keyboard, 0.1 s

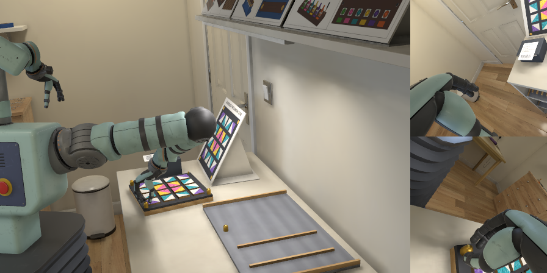R -249 660 1497, 1 100 0, -91 1 42, 16, tips 13 25 104, 18 53 105, 4 53 105. L -547 338 1645, 0 100 0, -24 -1 -97, 81, tips 13 10 103, 18 -89 104, 3 -90 105. Base. Camera 717, -2 29 96, 100 8 0

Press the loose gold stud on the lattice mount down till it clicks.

-
